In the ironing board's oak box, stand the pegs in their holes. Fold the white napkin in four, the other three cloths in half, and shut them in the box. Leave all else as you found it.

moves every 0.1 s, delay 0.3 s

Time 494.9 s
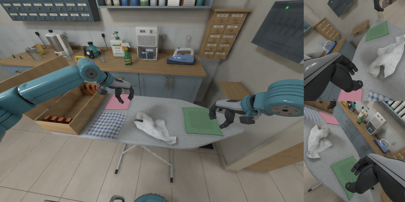C542 R570587314502600492475509596035t515522624i521572625m504572625e630525248 L465587349500600500423500436030t515476624i521430625m504431625e390550290 E506543

R486508504494505499500t500501500m500499500 L505508493500494500500i500501500
R483509504493505499500t500504499e485490527 L506509492500493500500
R482510504493505499500t500501500m500498500e484492527 L507510491500492500500
R483510505493505499500t500504500i500499500m500499500e482494527 L507510491500491500500
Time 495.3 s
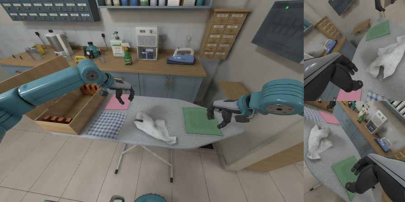C542 R566589315502599487477513597035t515522624i521572625m504572625e627523254 L466589347500600500427500432030t515476624i521430625m504431625e390550289 E506543

R482510505493505499500t501508498i500495499m500498499e482496526 L507510491500491500500
R482510505493506499500t500501500i500500501m500499500e481497525 L506510491500492500500t500499500
R482510504493506499500t500504499i500497500m500497500e482499523 L507510491500492500500
R482510504493505499500t499496502i500500501m500500501e481499522 L507510491500492500500
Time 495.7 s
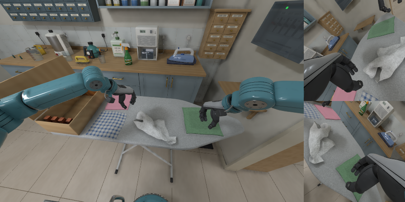C542 R560592316503597478484522596032t515524624i521571625m504570625e621521263 L468592344500600500434500425030t515476624i521431625m504431625e390552289 E506543

R482510505493505500500t500501500i500497499m500499500 L507510491500492500500
R483511505493506499500t500497501i500501500 L506511491500492500500m500501500
R483511504493506499500t500499500i500501500 L506510491500492500500
R483510503494505500500i500501500 L506508493500493500500
